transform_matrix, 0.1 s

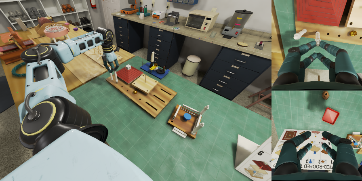R 379 -367 320, 0 0 -100, -17 99 0, 26, tips 19 -22 131, 19 21 131, -19 22 131, -19 -21 131. L 425 571 162, 1 0 -100, 13 -99 0, 4, tips 18 13 129, 19 -8 130, -19 -4 131, -19 6 130. Base. Camera 111 55 589, 49 46 -74, 68 -73 0
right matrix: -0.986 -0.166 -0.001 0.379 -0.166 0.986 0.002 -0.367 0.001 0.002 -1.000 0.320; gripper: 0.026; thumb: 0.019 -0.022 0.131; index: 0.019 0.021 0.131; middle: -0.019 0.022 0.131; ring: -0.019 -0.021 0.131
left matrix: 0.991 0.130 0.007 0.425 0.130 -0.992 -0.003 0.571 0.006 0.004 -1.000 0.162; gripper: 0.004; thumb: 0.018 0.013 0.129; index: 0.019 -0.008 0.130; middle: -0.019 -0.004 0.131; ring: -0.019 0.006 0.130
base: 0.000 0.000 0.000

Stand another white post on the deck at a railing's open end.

right matrix: -0.986 -0.166 -0.001 0.379 -0.166 0.986 0.003 -0.367 0.000 0.003 -1.000 0.320; middle: -0.019 0.021 0.131
left matrix: 0.992 0.130 0.005 0.425 0.130 -0.992 -0.003 0.547 0.004 0.003 -1.000 0.199; gripper: 0.000; thumb: 0.018 0.003 0.125; index: 0.019 0.008 0.121; middle: -0.019 0.015 0.120; ring: -0.019 -0.012 0.120
